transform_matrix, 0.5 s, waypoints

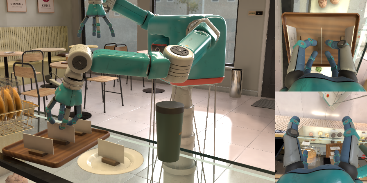R 418 32 1176, 0 0 -100, 0 100 0, 126, tips 0 -73 123, 72 0 123, 0 72 123, -72 0 123. L 590 453 935, 28 -24 -93, 3 -96 26, 35, tips 0 24 123, 24 0 123, 0 -24 123, -24 0 123. Camera 607 1410 1242, -25 -94 -22, -97 26 1
right matrix: -1.000 0.001 -0.002 0.418 0.001 1.000 0.000 0.032 0.002 0.000 -1.000 1.176; gripper: 0.126; thumb: 0.000 -0.073 0.123; index: 0.072 0.000 0.123; middle: 0.000 0.072 0.123; ring: -0.072 0.000 0.123
left matrix: 0.960 0.026 0.279 0.590 0.097 -0.965 -0.244 0.453 0.262 0.262 -0.929 0.935; gripper: 0.035; thumb: 0.000 0.024 0.123; index: 0.024 0.000 0.123; middle: 0.000 -0.024 0.123; ring: -0.024 0.000 0.123

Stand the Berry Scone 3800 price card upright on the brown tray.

right matrix: -1.000 0.001 -0.001 0.418 0.001 1.000 0.000 0.032 0.001 0.000 -1.000 1.177
left matrix: 0.960 0.026 0.279 0.553 0.097 -0.965 -0.245 0.450 0.263 0.262 -0.929 1.008; gripper: 0.055; thumb: 0.000 0.033 0.123; index: 0.033 0.000 0.123; middle: 0.000 -0.033 0.123; ring: -0.033 0.000 0.123
